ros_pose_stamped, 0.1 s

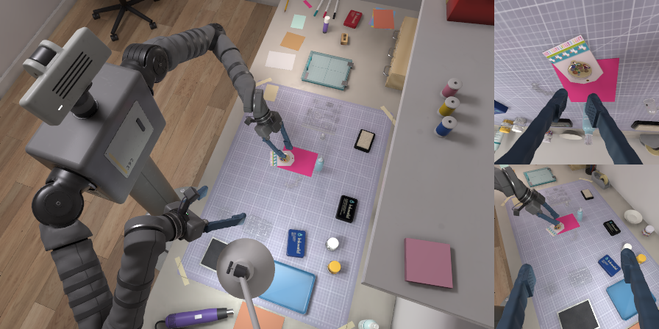R 415 -87 386, 34 65 -68, 93 -32 17, 124. L 487 283 69, 55 -19 -82, 32 95 0, 28. Camera 628 -320 1262, -20 38 -90, 94 34 -6
right_pose: {position: {x: 0.4145, y: -0.0865, z: 0.3861}, orientation: {x: -0.725, y: -0.559, z: -0.366, w: 0.168}}
right_gripper: {position: 0.1240}
left_pose: {position: {x: 0.4867, y: 0.2826, z: 0.0691}, orientation: {x: 0.157, y: 0.940, z: -0.049, w: 0.298}}
left_gripper: {position: 0.0276}

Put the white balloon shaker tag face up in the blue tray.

left_pose: {position: {x: 0.4907, y: 0.2814, z: 0.0641}, orientation: {x: 0.157, y: 0.940, z: -0.049, w: 0.299}}
